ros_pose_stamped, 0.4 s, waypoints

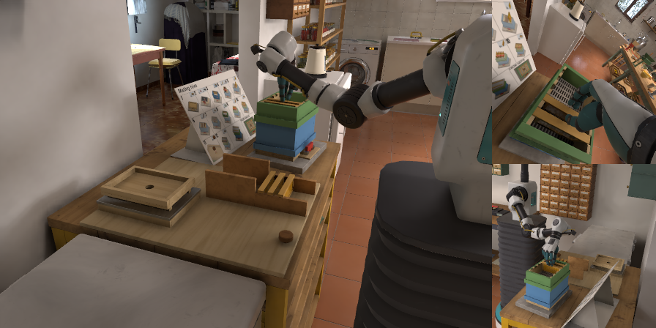R 498 -609 234, 6 -5 -100, -12 -99 4, 18, tips 15 30 125, 24 63 125, 7 63 125, -10 41 60, -22 40 55. Base. Camera 172 665 572, 31 -85 -42, -94 -35 1
pose: {position: {x: 0.4977, y: -0.6091, z: 0.2337}, orientation: {x: 0.997, y: -0.062, z: 0.030, w: 0.023}}
gripper: {position: 0.0175}
thumb: {thumb_x: 0.0149, thumb_y: 0.0305, thumb_z: 0.1247}
index: {index_x: 0.0237, index_y: 0.0631, index_z: 0.1255}
middle: {middle_x: 0.0070, middle_y: 0.0629, middle_z: 0.1253}
ring: {ring_x: -0.0099, ring_y: 0.0411, ring_z: 0.0599}
little: {little_x: -0.0220, little_y: 0.0398, little_z: 0.0546}
base: {forward: 0.0000, left: 0.0000, turn_left: 0.000}

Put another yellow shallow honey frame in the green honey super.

pose: {position: {x: 0.4976, y: -0.5659, z: 0.2656}, orientation: {x: 0.999, y: 0.037, z: 0.017, w: 0.025}}
gripper: {position: 0.0180}
thumb: {thumb_x: 0.0150, thumb_y: 0.0306, thumb_z: 0.1247}
index: {index_x: 0.0237, index_y: 0.0630, index_z: 0.1255}
middle: {middle_x: 0.0060, middle_y: 0.0629, middle_z: 0.1253}
ring: {ring_x: -0.0098, ring_y: 0.0399, ring_z: 0.0651}
little: {little_x: -0.0210, little_y: 0.0388, little_z: 0.0576}
base: {forward: -0.0002, left: -0.0001, turn_left: 0.000}
